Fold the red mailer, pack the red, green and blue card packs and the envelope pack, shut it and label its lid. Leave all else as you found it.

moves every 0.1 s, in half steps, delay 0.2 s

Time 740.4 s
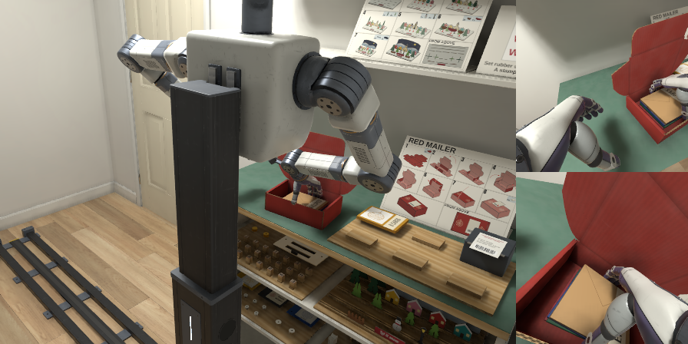C523 R545672582500600501562499579096t515482621i522610619m503610620r487615618l473605602e584605500 L490645611532591472434500425083t515502624i521404626m504404626r487403621l473406607e398547595

R517408479t500512503i499505498m500503500e543474491
R534422456500500500500t500501500i500501500m500501500r500499500l499503498e558472472
R557446439502500500500t500504501i500494503m500498501e568474445
R571466430503500505500t500510502i500491504m500495501e571476420 L506500493
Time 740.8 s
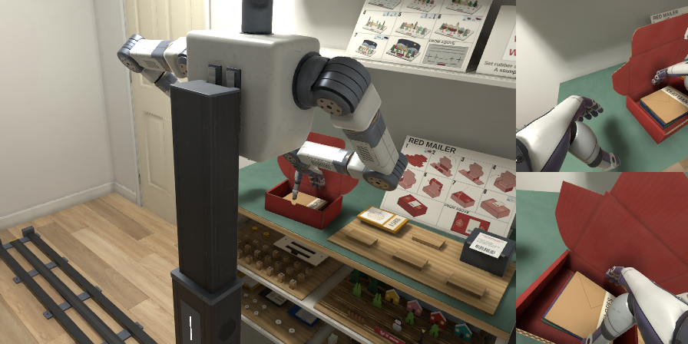C523 R546659580500600501562499579096t515486621i521617617m504614621r487614618l472609599e589602499 L490645611532591472434500425083t515502624i521404626m504404626r487403621l473406607e398547595

R582482426507498514500t500518503i500489504m500494501e578472390 L531508470502496502500
R583490424514496521500t500513503i500493503m500496501e575464367 L560516444502494502500
R583494422519496527500t500506501i500497501e568454351 L576518427502492502500
R583494422521496527500t500499500m500501500e554444348 L576518425503492503500
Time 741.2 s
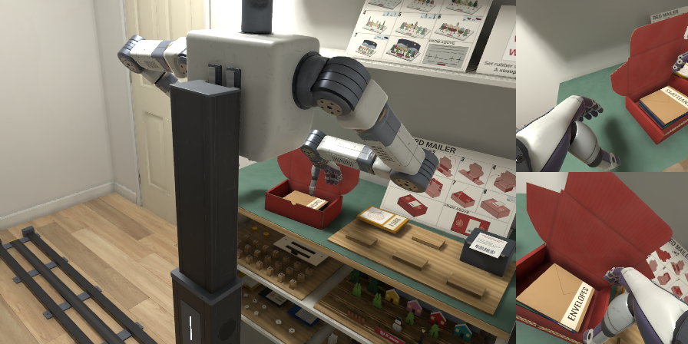C523 R560651567496600504561499579096t515497624i521608621m504609622r487613618l472610598e603597484 L492645609532591473435500424083t515502624i521404626m504404626r487403621l473406607e399548596

R583496424518494529500t500479495i500506499m500504500 L576518425503492503500
R582496434518494529500 L576520427502492502500
R581502477519496527500i500505499 L575522429502492502500
R579510522518498522500 L577524431502494502500
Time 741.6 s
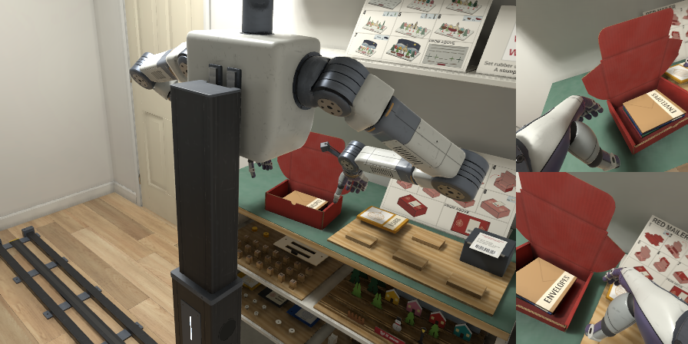C523 R574650553480597515559499581090t515502625i521605622m504608622r487613618l472610598e615586453 L506649596531592476439500421083t515502624i521404626m504404626r487403621l473406607e407564599

R574514564515500518500e513486534 L579532438502496502500
R561516577509500514500 L577536450
R536510557 L550526468
L519510488
